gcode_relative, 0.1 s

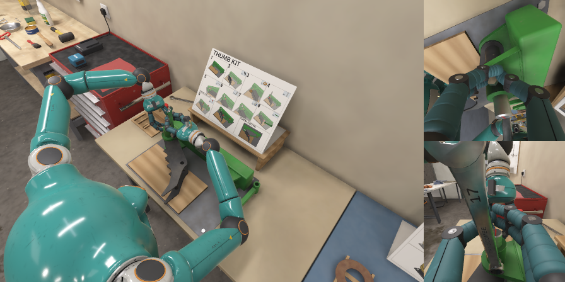R 466 213 218, -1 100 -1, 100 1 4, 0, tips 0 -5 143, 12 5 147, -12 6 146. L 472 271 127, -2 -43 -90, 92 -36 15, 0, tips 0 11 144, 12 4 141, -12 -15 146. Base. Camera 60 -404 900, 48 44 -75, 68 -73 0

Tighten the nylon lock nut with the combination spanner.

T1 G91 G1 X16.4 Y0.2 Z-5.1 A-0.1 B10.4 C0.0 S0.0
T1 M100 (thumb) 0.0 6.6 -3.6
T1 M100 (index) 0.0 -4.7 -2.5
T1 M100 (middle) 0.0 -5.4 -2.7
T2 G91 G1 X0.1 Y0.3 Z0.1 A-0.2 B-4.8 C0.3 S0.0
